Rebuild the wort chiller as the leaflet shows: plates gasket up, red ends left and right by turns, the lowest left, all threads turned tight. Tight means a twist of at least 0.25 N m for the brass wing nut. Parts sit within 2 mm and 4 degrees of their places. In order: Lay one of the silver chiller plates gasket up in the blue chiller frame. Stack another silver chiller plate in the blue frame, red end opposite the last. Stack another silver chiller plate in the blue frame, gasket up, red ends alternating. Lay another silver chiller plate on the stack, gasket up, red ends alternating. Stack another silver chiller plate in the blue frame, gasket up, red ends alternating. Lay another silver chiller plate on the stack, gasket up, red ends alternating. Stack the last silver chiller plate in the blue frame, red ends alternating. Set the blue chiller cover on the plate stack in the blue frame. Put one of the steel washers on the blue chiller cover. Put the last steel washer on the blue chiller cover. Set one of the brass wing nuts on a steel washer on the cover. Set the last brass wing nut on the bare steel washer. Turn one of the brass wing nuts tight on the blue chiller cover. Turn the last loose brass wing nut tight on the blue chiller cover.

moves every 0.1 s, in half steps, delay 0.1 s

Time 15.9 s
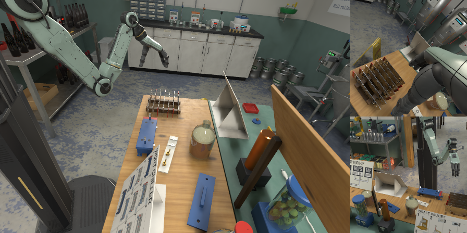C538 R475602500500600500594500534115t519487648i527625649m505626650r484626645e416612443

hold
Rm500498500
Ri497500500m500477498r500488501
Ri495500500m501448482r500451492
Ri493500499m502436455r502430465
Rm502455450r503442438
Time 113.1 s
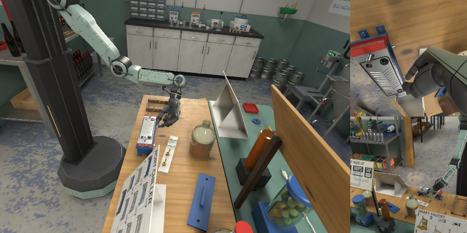C538 R492662438435536433551586496000t520545647i522574649m508553587r487548577e432607490

R522472486513522475500t499482501i498512501r500500503
R523468483512524474500t500488501m500500502
R528462480512524474500
R529460479515524474500
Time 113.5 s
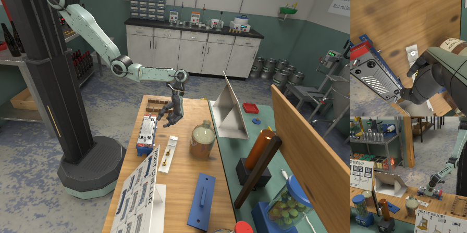C538 R496656436433552447564576494022t519528649i520585650m508552589r487548580e434605486

R530462477514524477500
R525468480512520481500
R517476485509514485500
R509486492505510490500
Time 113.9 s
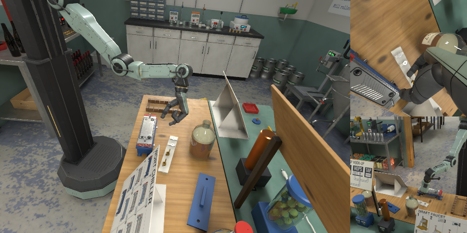C538 R503649432436567463575566490023t519527649i520586650m508552589r487548580e437600479

hold
hold
hold
B500500498
R500500500 B498500492
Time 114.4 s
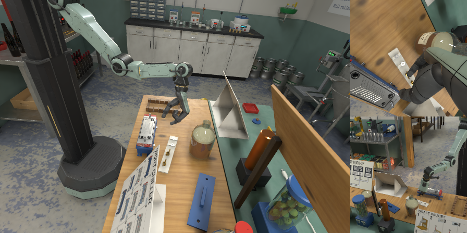C538 R503648431437570466576564488023t519527649i520586650m508552589r487548580e437599478

B496500483
B495500474
R498498497 B493500466
R498500497 B491500459
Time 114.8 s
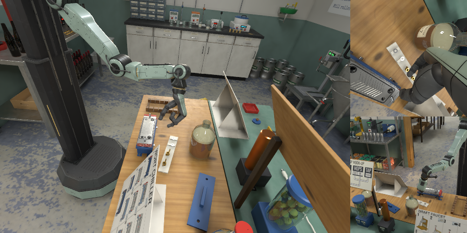C538 R497648422435570470575564483023t519527649i520586650m508552589r487548580e432599472

B490500452
B489501446
R499498498 B488501442
B487501440
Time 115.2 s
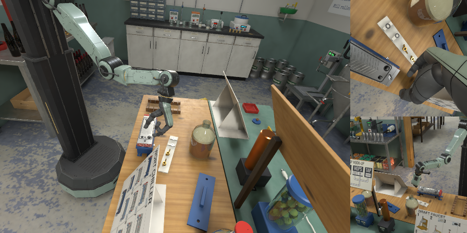C538 R480648405431570479572564474023t519527649i520586650m508552589r487548580e424599463

B486501437
R498500501 B486501435
B487501436
B487501438
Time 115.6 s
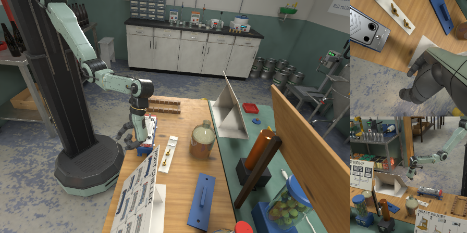C538 R452648382429570493566564460023t519527649i520586650m508552589r487548580e408599451

B487501440
B488501444
R501500502 B489501449
B490501455
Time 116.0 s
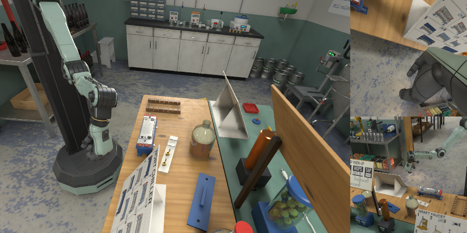C538 R417648366429570508556564447023t519527649i520586650m508552589r487548580e387599441

R503500501 B492500461
B493500469
B495500476
R503500501 B497500485
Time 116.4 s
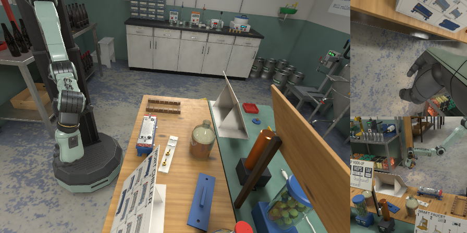C538 R398648360430570516550564441023t519527649i520586650m508552589r487548580e377599439

R504500502 B499500494
B505500499
B514500499
R502502496 B524500499
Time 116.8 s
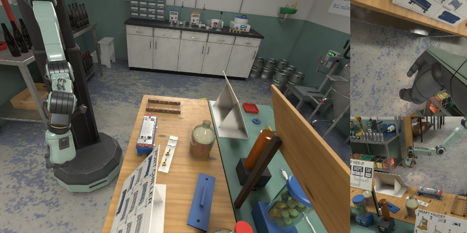C538 R395648359430570517549563440023t519527649i520586650m508552589r487548580e377599438

B534500498
B543500498
B549500497
B554500497
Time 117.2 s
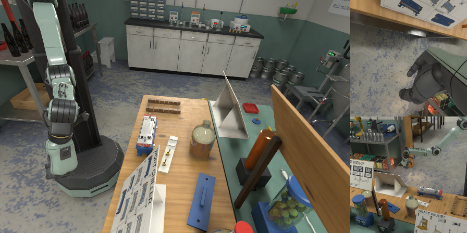C538 R402648347430570517549563440023t519527649i520586650m508552589r487548580e384599425

B556500497
B557500497
B556500497
B553500497
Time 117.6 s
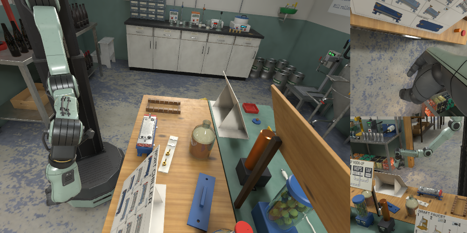C538 R414648325430570518548564440023t519527649i520586650m508552589r487548580e397599404

B547500497
B539500498
B531500498
B522500499
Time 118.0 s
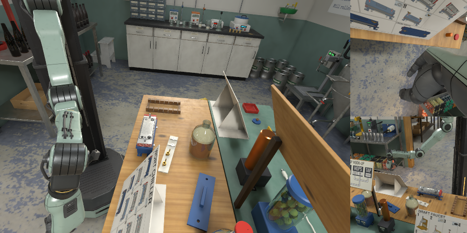C538 R425649306430569519548564440023t519527649i520586650m508552589r487548580e407599386

B511500500
hold
hold
hold
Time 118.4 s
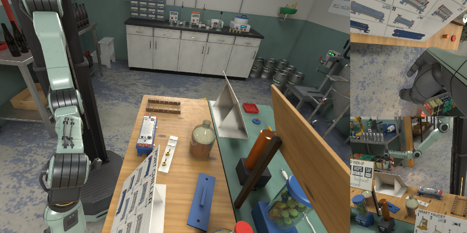C538 R427649301431569519548564439023t519527649i520586650m508552589r487548580e410599380

hold
hold
hold
hold
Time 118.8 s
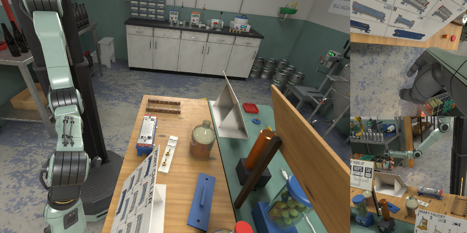C538 R427648301431570519548564439023t519527649i520586650m508552589r487548580e410599381

hold
R500504500
R500520500e500518500
R500536500e500536500
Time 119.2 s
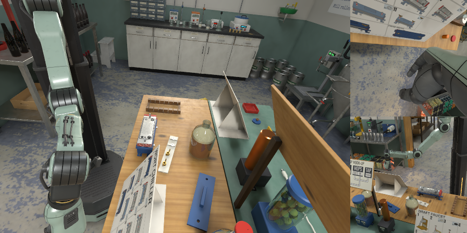C538 R427649301431570518548564439023t519527649i520586650m508552589r487548580e410599381

R500546500e500544500
R500548500e500542500
R500544500e500540500
R500536500e500540500
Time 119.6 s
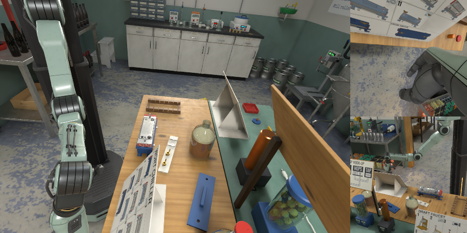C538 R427658301431570519548564440023t519527649i520586650m508552589r487548580e410608381

R500526500e502538499
Re500522500
hold
hold
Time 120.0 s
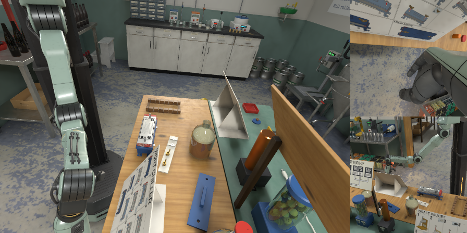C538 R427664301431570518548564440023t519527649i520586650m508552589r487548580e410615381

hold
hold
R510490501498502497500t500498500i500501500
R520474502493506493500
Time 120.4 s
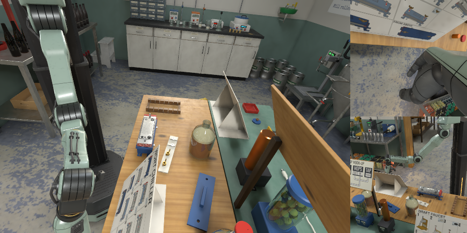C538 R427664301431570519548563439023t519527649i520586650m508552589r487548580e410615381

R534454505487510487500t500495500i500504500
R547440508481514481500t500493500i500507500
R556432510482516478500t500490500i499510500
R562430513482518476500t500489500i499511500
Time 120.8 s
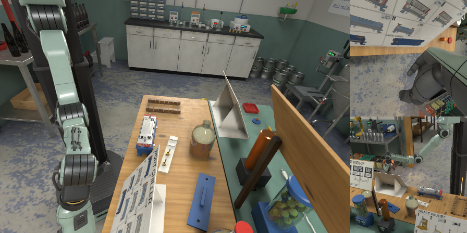C538 R435655302439578516549552430030t519522649i520590650m508552589r487548580e411616383

R565426514482518476500t500489500i500511500
R565428518484518475500t500489500i500511500
R569430520486518473500t500489500i500511500
R571434524486518473500t500489500i500511500
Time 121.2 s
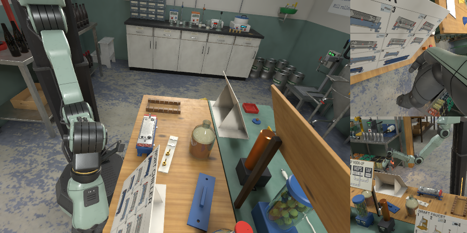C538 R452637306460591510546530416054t519507649i519606650m508552589r487548580e417616386

R572436526486518473500t500490500i500509500
R575440529488518472500
R576444531489518471500
R576448531489518471500
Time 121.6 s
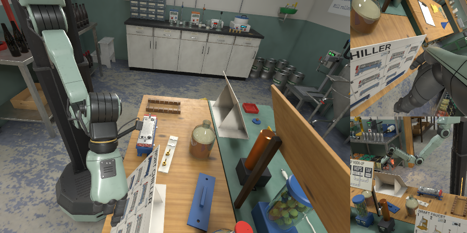C538 R467625311479598505540513409070t519495649i519617650m508552589r487548580e421615388

R577454532491518470500
R579462536491518470500
R580470537494518471500
R581478539494518471500
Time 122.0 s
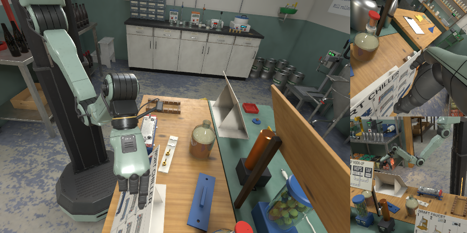C538 R486615318502600499527498404071t519495649i519617650m508552589r487548580e427615393

R579488540494520471500
R578500541495520470500
R578514541495518470500
R576526542497518469500
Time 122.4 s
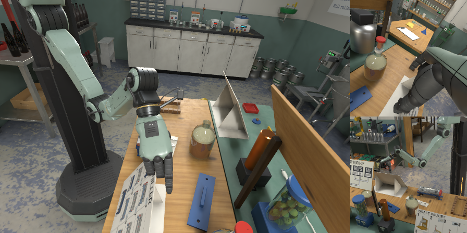C538 R507612328526596492509489401071t519495649i519617650m508552589r487548580e433618404

R573540542498520471500
R569552539498518471500
R564566538499516472500
R557576535500516474500
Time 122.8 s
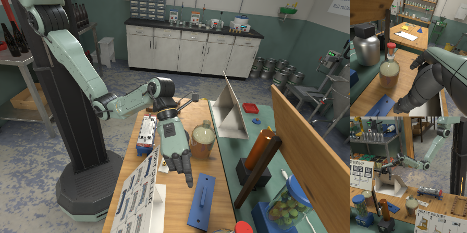C538 R524621337545588485492488401071t519495649i519617650m508552589r487548580e434623414

R552584531500514474500
R546592528501512476500
R536596524503512479500
R532596520503510482500
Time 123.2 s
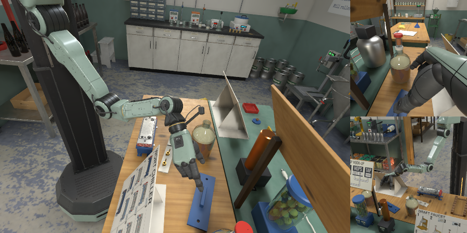C538 R535638342557580481481491402071t519495649i519617650m508552589r487548580e432626420

R525600517503508482500
R522602517504508483500
R517600513503506486500
R515592509501506487500
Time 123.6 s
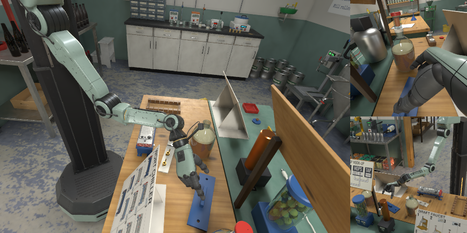C538 R542662347567571479473497404071t519495649i519617650m508552589r487548580e431628424

R510568508501504490500
R505542504501502494500
R502520499
hold
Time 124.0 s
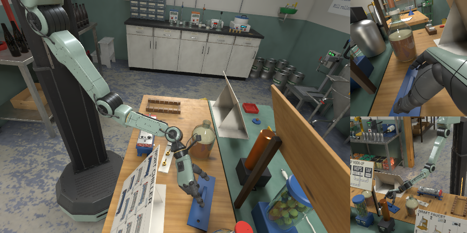C538 R545675349571567478470500405071t519495649i519617650m508552589r487548580e432628424

R499500498
hold
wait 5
R499502498
R499508498
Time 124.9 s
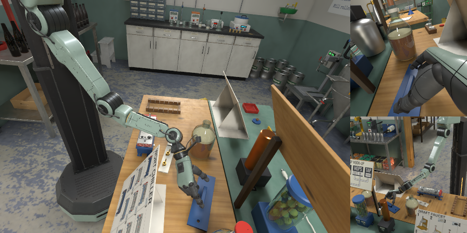C538 R545676348571567478470500405071t519495649i519617650m508552589r487548580e432627424

R501516497500502500500
R501522497
R500526500
R498526501t500501500i500499500
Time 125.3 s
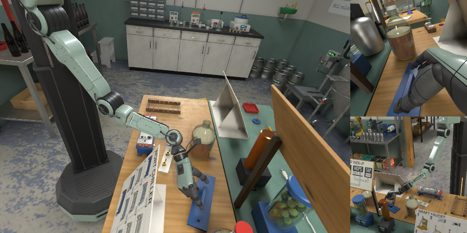C538 R545679348571567477469500405071t519495649i519617650m508552589r487548580e433626423

R500518500t500504500i500495500
R500510500497500499500
R500504500t500503500i500496500
R500502500500500500500t500503500i500496500
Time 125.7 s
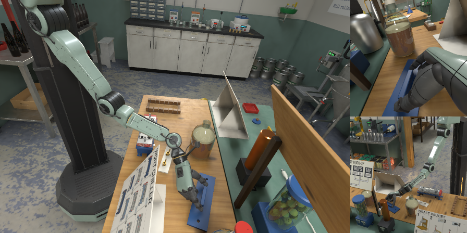C538 R545683348571567477469499405065t519498649i519613650m508552589r487548580e434626423

Rt500503500i500496500
Rt500503500i500496500
Rt500503500i500496500
Rt500505500i501494500r500500499
R500498500t501519500i502481500m500500497r500500497
R500494500t501531499i503469498m500499496r500500496
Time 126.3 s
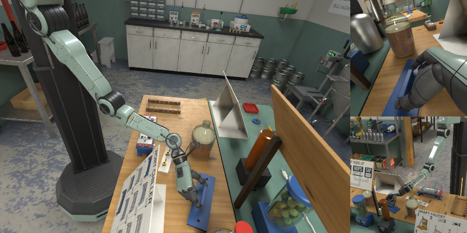C538 R545683348571567477469499405059t520502649i519607650m508552589r487548579e435625423

R498488501t502534498i503467497r500500496
R500480500t502536497i503465496m500500496r500500497
R500470500m500500496r500500497
R499458503m500500496r500500497
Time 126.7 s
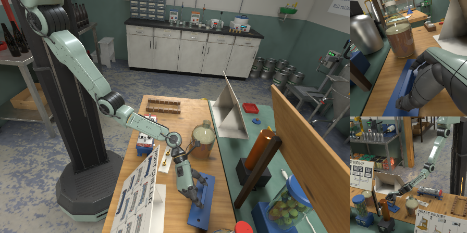C538 R545681348570567477469499405056t518504649i519606650m508552584r487549575e434626423

R495444510503500498500t504536497m500500496r500501497
R490432518507500496500m500500496r500501497
R485424528507502493500
R481422538509502492500m500501497r500501497
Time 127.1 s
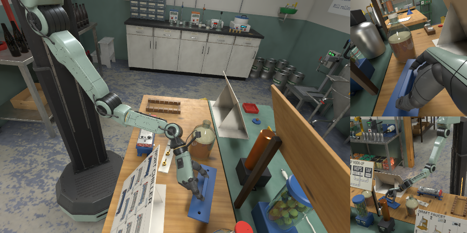C538 R543666352572566479468504405056t519504649i519606650m508552578r487550570e428631426

R478416544511500491500
R475414551511500488500
R469418557510500489500m500501499r500502499
R464420560508498490500
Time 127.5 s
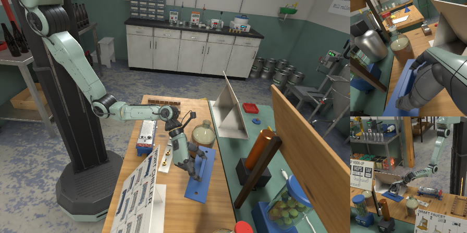C538 R537648363577562483469514406057t519504649i519606650m508553576r487551568e422635431

R459428563508498490500
R452438567505496490500
R446450572502494492500
R442464576500494493500
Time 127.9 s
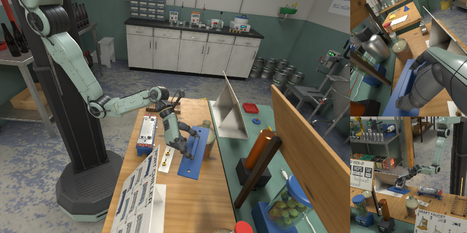C538 R528635376581557487472519406057t519504649i519606650m508554576r487552568e416639435

R437480577499494494500
R433494577496492498500
R430508577493490500500
R431518574491488501500
